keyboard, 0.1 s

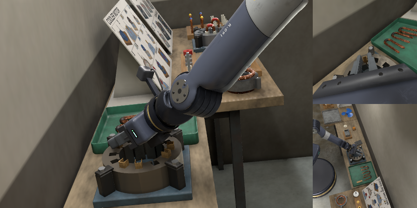R -128 368 744, -72 52 46, 54 -1 84, 19. Camera 446, -5 37 93, 99 14 0

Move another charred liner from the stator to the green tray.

> x19
